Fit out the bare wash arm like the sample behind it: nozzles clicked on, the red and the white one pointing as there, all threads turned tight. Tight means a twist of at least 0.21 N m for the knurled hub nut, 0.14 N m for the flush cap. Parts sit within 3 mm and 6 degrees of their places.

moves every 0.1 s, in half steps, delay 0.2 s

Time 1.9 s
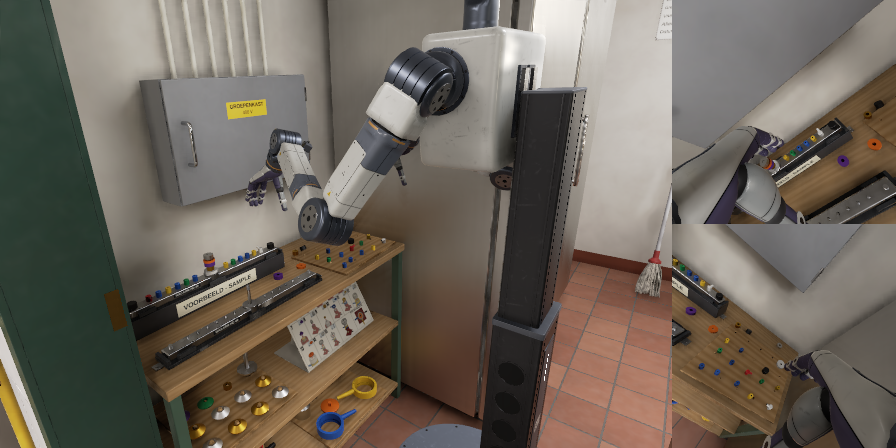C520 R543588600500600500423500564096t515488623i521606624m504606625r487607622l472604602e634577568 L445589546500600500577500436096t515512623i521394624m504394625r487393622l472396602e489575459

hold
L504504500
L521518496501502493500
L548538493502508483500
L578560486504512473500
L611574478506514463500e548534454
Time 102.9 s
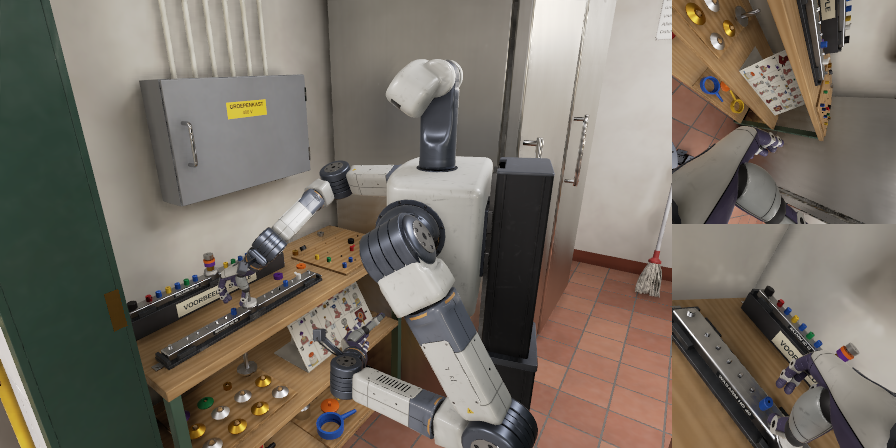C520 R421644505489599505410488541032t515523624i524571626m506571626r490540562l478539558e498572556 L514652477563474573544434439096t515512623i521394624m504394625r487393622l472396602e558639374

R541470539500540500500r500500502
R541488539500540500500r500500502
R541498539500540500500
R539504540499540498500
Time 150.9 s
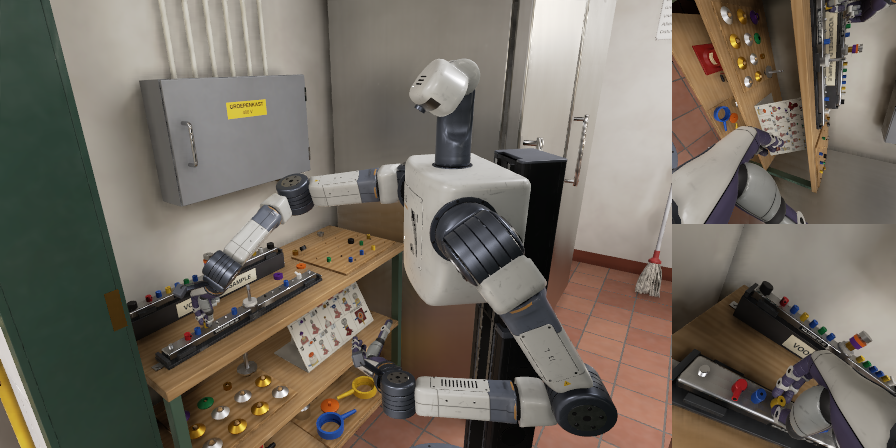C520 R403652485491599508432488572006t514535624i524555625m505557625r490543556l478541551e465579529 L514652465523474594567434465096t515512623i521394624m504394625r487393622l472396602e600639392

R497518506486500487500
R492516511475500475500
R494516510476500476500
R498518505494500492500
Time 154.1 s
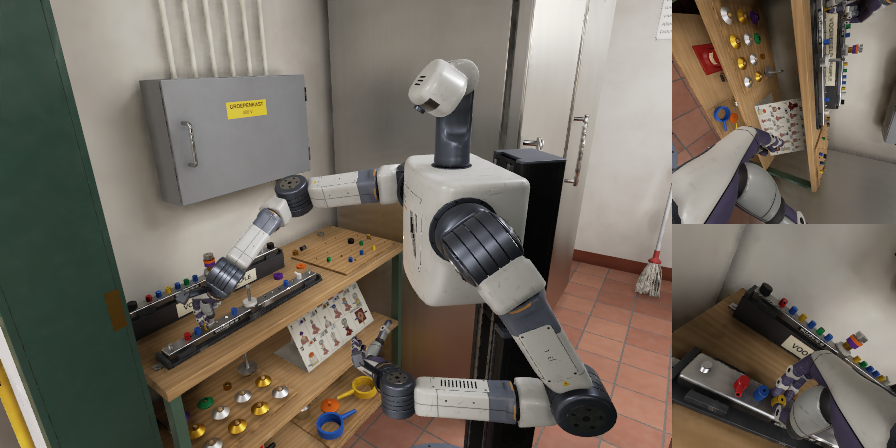C520 R404653485492599509432488572008t514535624i525556626m505558625r490543556l478541551e465579529 L514652465523474594566434465096t515512623i521394624m504394625r487393622l472396602e600639392

R500500500t500501500i500499500m500499500
Rt500498500i500502500m500502500
Rt500496500i500504500m500504500
R500498500t500490500i500513499m500511499r500499502l500499501
R500494500t501487500i500515499m500513499r500498504l500498505
R500478500t501492501i499510500m501508501r500499503
R501464502t500497501m501502501r500499506
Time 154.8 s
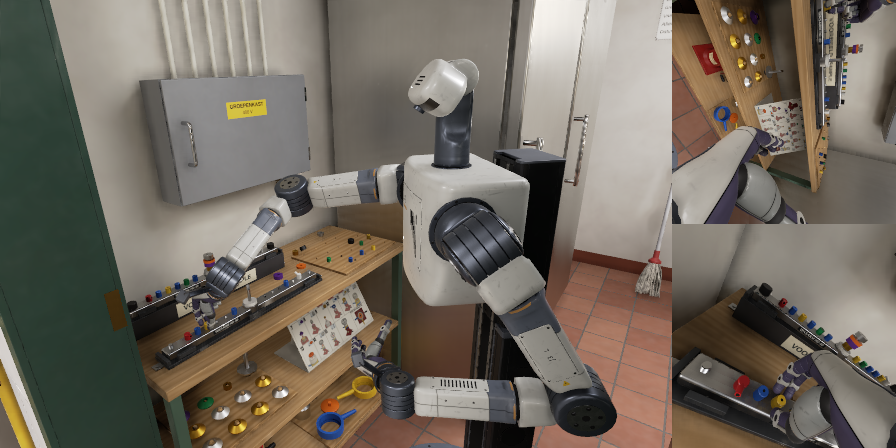C520 R404652485492599509432488572027t515526624i525568625m505568624r490542558l478540552e465578530 L514652465523474594566434465096t515512623i521394624m504394625r487393622l472396602e600639392

R513462516500506500500i499499501l501500502
R531470533500516500500t500501500i500499500r500499505
R551468555500526500500r500500502l501500502
R564460570500532500500r500500502
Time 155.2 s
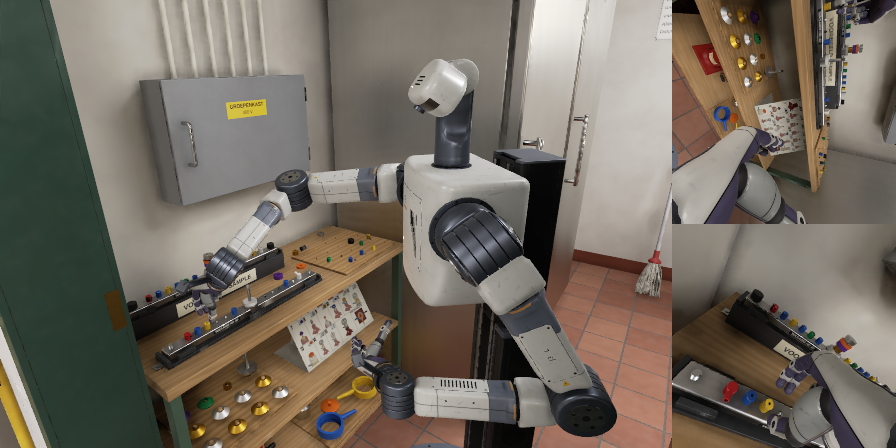C520 R407646489492599509436488576033t515523624i524571626m506570625r490540564l479539557e466574534 L514652465523474594566434465096t515512623i521394624m504394625r487393622l472396602e600639392

R572456577501534497500l500500502
R572458577501534497500l500500502e524456559 Le501500502
R567470571500532500500e521442545
R561486565500530500500e520444539
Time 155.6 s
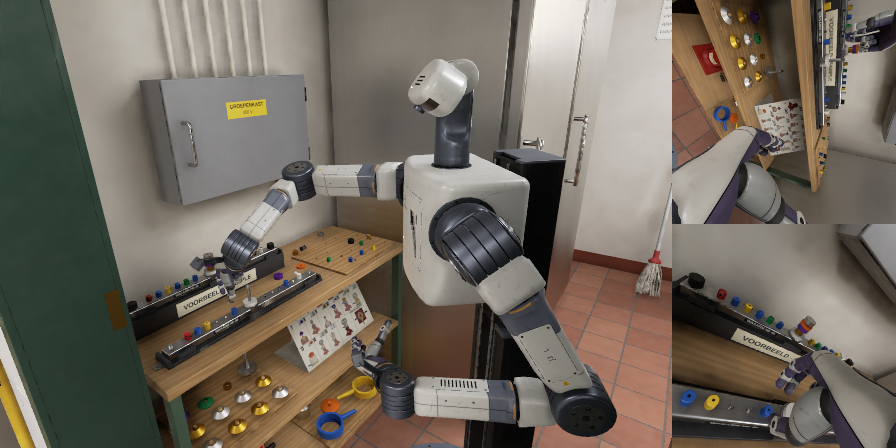C520 R420637504494599511455488588032t515523624i524571625m506570625r490540566l479539559e470569547 L514652465523474594566434465096t515512623i521394624m504394625r487393622l472396602e600639393

R566502569501532497500e524466542 Le499496498
R573512579501536497500e531484551
R580518584501538497500e537484553
R579516585500538500500e541488557
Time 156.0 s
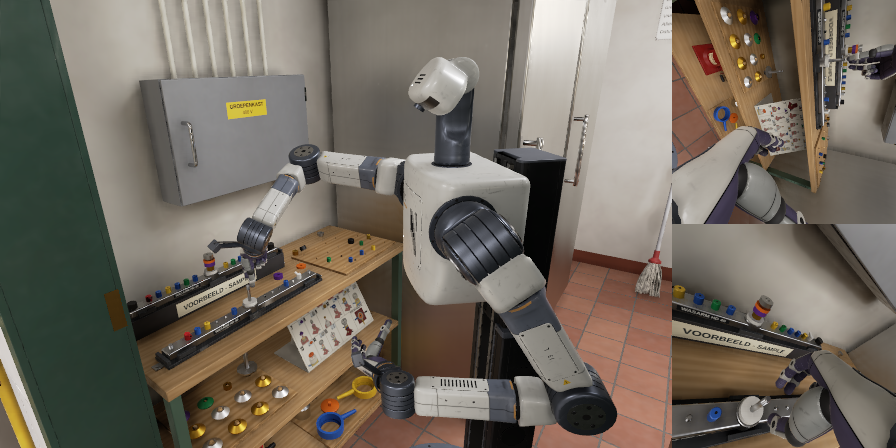C520 R434636518497599512476488596032t515523624i524571625m506570625r490540566l479539559e475561556 L514653465523474594566434465096t515512623i521394624m504394625r487393622l472396602e600639392

R578516584500538500500
R579516583500538500500
R579518583501538497500
R578518584501538497500
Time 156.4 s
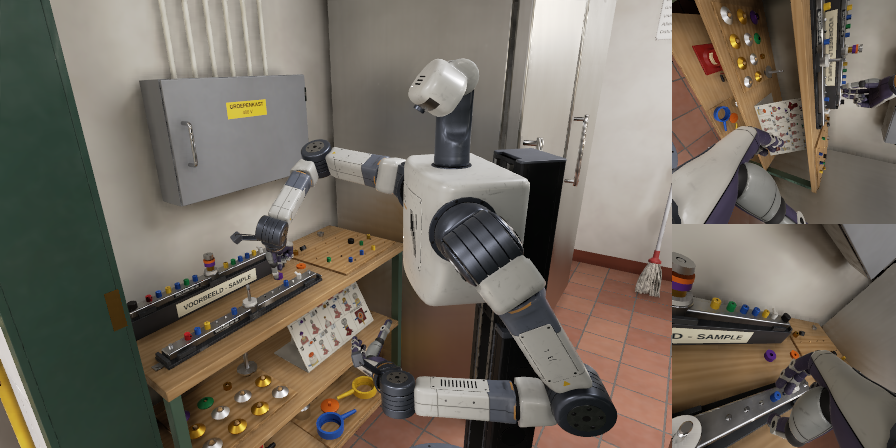C520 R451640536500599512503488599032t515523624i524571625m506570625r490540566l479539559e485560569 L514652465523474594566434465096t515512623i521394624m504394625r487393622l472396602e600639392

R578518584500538500500
R579516583500538500500
R578516584500538500500
R578516584502538499500
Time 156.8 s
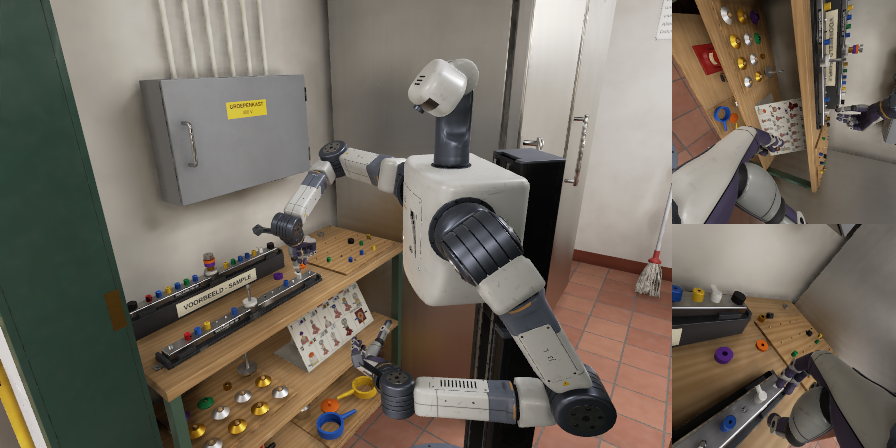C520 R467643553503599511530488595032t515523624i524571625m506570625r490540566l479539559e501564583 L514652465523474594566434465096t515512623i521394624m504394625r487393622l472396602e600639392

R578516584502538499500
R578516584500536500500
R578516584500536500500
R578518581500536500500
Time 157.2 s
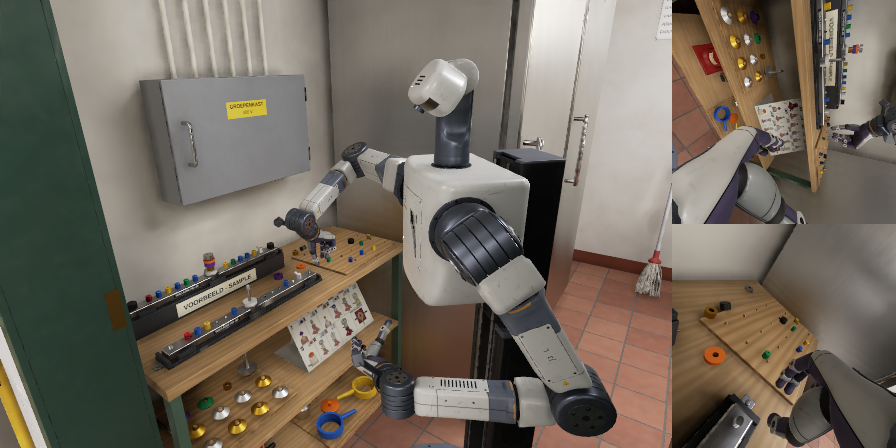C520 R483647571506599510554488584032t515523624i524571625m506570625r490540566l479539559e521567593 L514652465523474594566434465096t515512623i521394624m504394625r487393622l472396602e600639392

R575518578502536499500
R567516571502532499500
R552512556500526500500
R537510541500518500500
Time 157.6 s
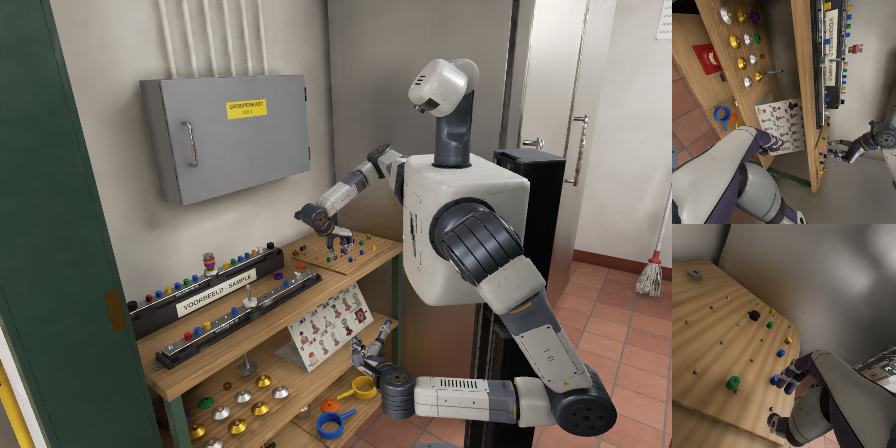C520 R499650587509599508573488567032t515523624i524571625m506570625r490540566l479539559e541570597 L514652465523475594566434466096t515512623i521394624m504394625r487393622l472396602e600639392

R523506526500512500500
R512504514
R505502504
hold
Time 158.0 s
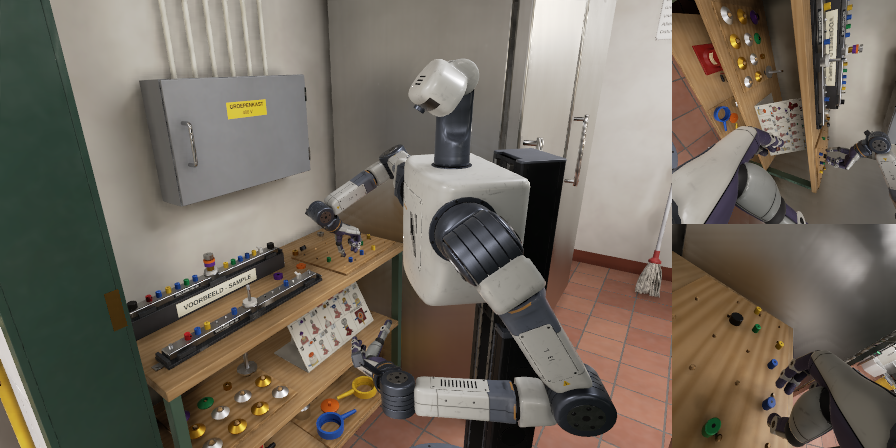C520 R504652593509599507579488560032t515523624i524571625m506570625r490540566l479539559e549571597 L514652465523474594566434466096t515512623i521394624m504394625r487393622l472396602e600639392

R500500500
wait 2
R503516501t500505500i500495500m500495500
R504530503
R503532501i500495500m500495500
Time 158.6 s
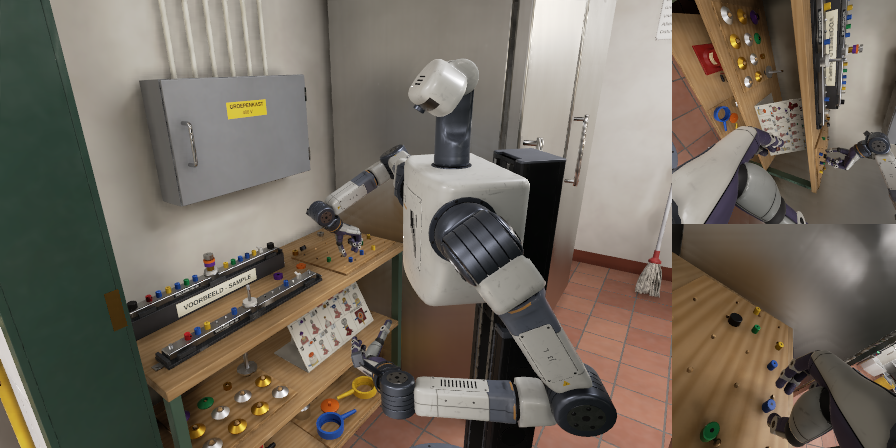C520 R505652593509599507579488560032t515523624i524570625m506570625r490540566l479539559e548571597 L514652465523474594566434465096t515512623i521394624m504394625r487393622l472396602e600639392

R500522500500502500500t500504500i500495500m500495500
Rt500504500i500495500m500495500
R500504500t500504500i500495500m500494500
Rt500504500i500495500m500494500
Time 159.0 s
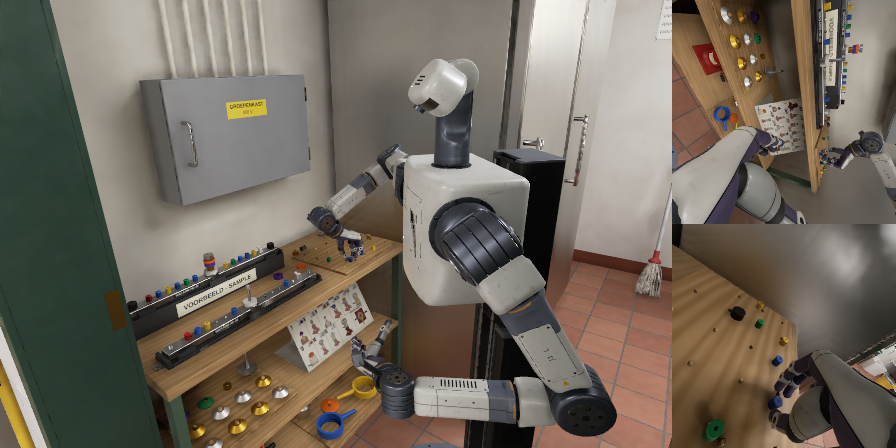C520 R505658593510599507579488560019t515529624i524563625m506563626r490540566l479539559e545571597 L514652465523474594566434466096t515512623i521394624m504394625r487393622l472396602e600639392

Rt500504500i500495500m500494500
Rt500502500i500494500m500494500
Rt500503499i499498499m500498499
Rt501509497i499497498m499496497r500500498l500500499
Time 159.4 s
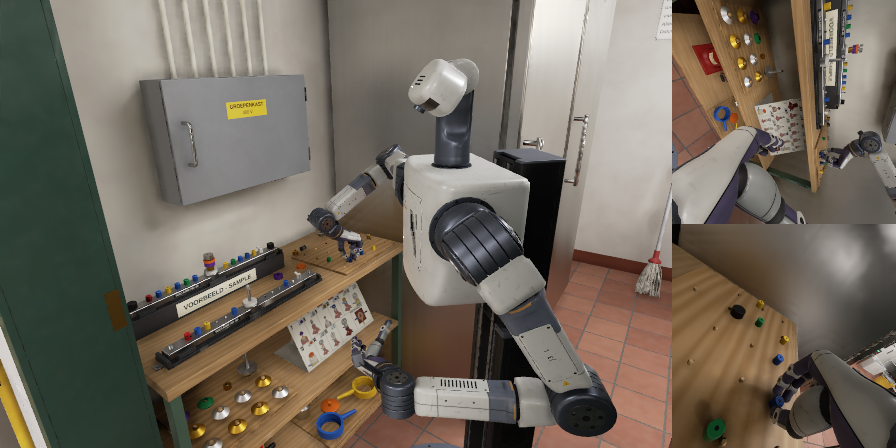C520 R505658594510599507579488560010t515532625i524558626m506557626r490540566l479539559e545571597 L514652465523474594566434465096t515512623i521394624m504394625r487393622l472396602e600639392

Rt501515495i498495497m499495496r500500497l501500497
Rt501515495m500494497
Ri499493498m500494497r500500497l501501497
Rr500500497
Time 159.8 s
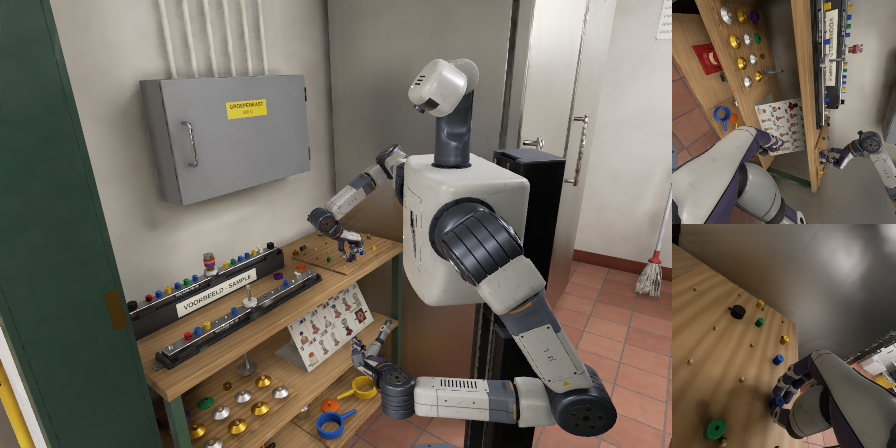C520 R505658594509599507579488560008t515534624i524558625m506556625r490540564l479539558e545571597 L514652465523474594566434465096t515512623i521394624m504394625r487393622l472396602e600639392

Rl500500498
Rr500500497l500500498
R500494500
R500482500r500501497l500501498
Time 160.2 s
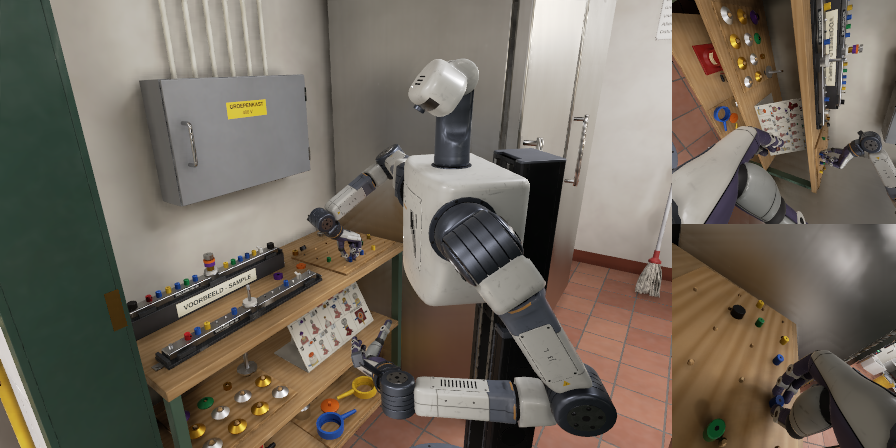C520 R505658594510599507579488560007t515534624i524558625m506556625r490540561l479540555e545571597 L514652465523474594566434465096t515512623i521394624m504394625r487393622l472396602e600639392

R494472492500496500500
R482466478500490500500
R460464458500480500500r500501498l500501498
R439468435500470500500
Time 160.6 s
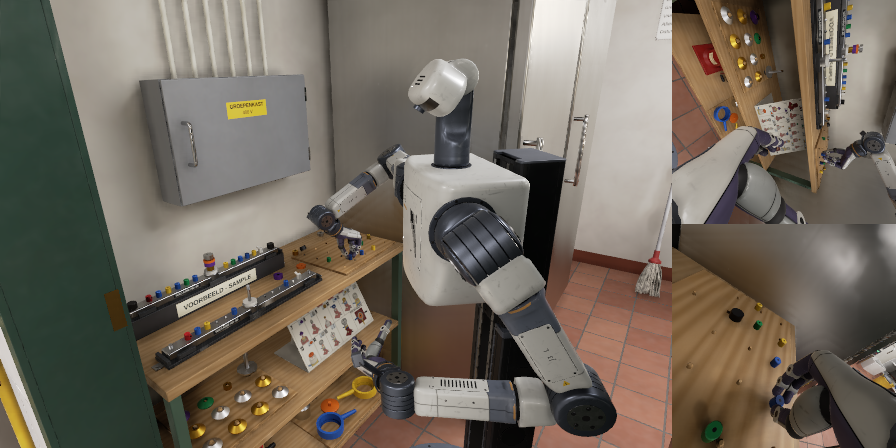C520 R504654592509599507578488561007t515534624i524558625m506556625r490541558l479541553e546571597 L514652465523474594566434465096t515512623i521394624m504394625r487393622l472396602e600639392

R425474422500462500500
R421480417500460500500r499502499
R422480419499462498500
R422480416499462498500
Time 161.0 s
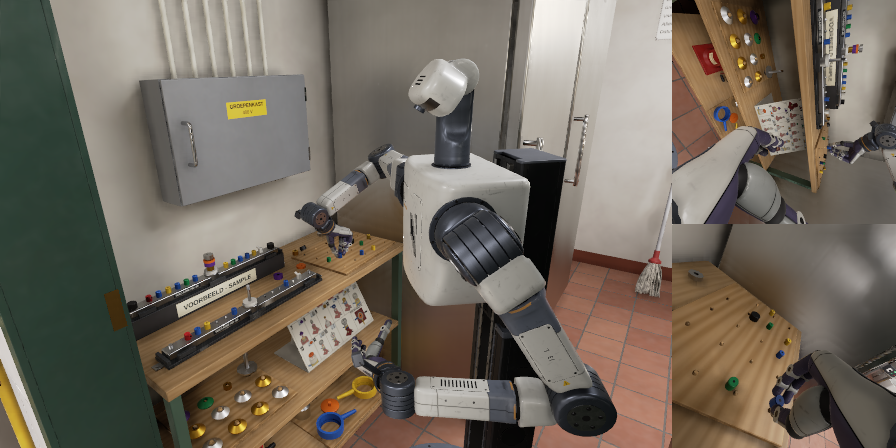C520 R491647579507599509563488577007t515534624i524558625m506556625r490542556l478542551e530569595 L514652465523474594566434465096t515512623i521394624m504394625r487393622l472396602e600639392

R422480416500462500500
R422482416500460500500
R423482418500462500500
R421482417500460500500
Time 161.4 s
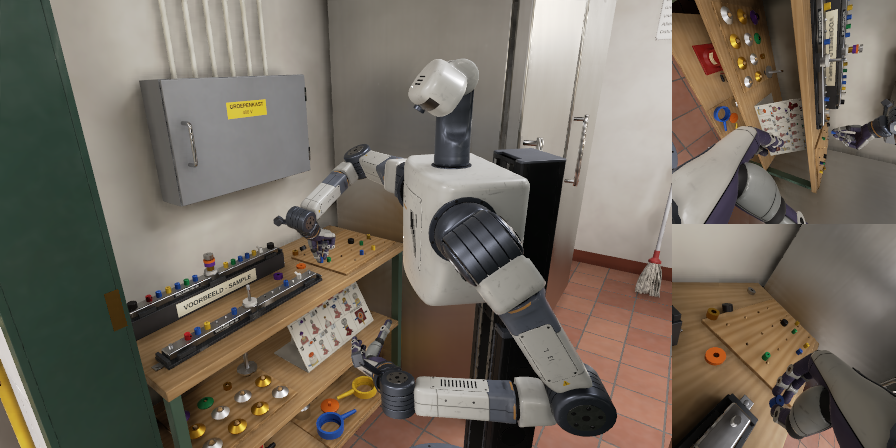C520 R475643562505599511539488591007t515534624i524557625m506556625r490543556l478542551e510568588 L514652465523474594566434465096t515512623i521394624m504394625r487393622l472396602e600639392

R421480417498460501500e418476443
R421480417498460501500e423468439 Le500500500
R423478418500462500500e426460432
R422480416500462500500e433462431
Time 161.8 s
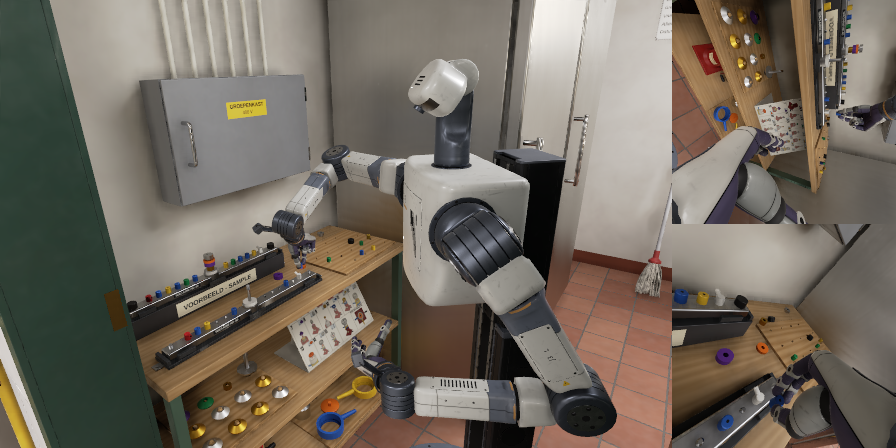C520 R459640545502599512512488599007t515534624i524557625m506556625r490543556l478542551e492564576 L514653465523474594566434466096t515512623i521394624m504394625r487393622l472396602e600640392

R423482418501462502500e443474435
R421480417498460501500e451482437
R422480419498460501500e459482438
R421482417498460501500e461488439
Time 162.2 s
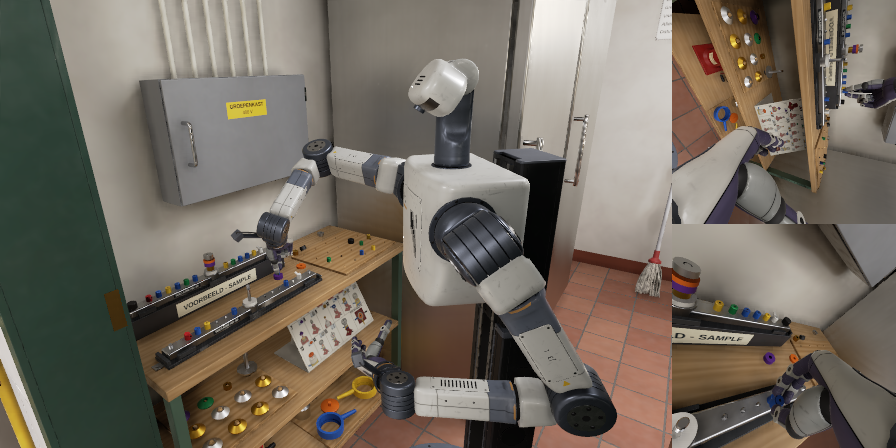C520 R443635527499599513484487598007t515534624i524557625m506556625r490543556l478542551e480558562 L514652465523474594566434465096t515512623i521394624m504394625r487393622l472396602e600639392

R428494423500462500500e466498443
R438510433500468500500i498492497m500494498e470504448
R441530438499470503500e471512445
R437544436499468503500e473532449
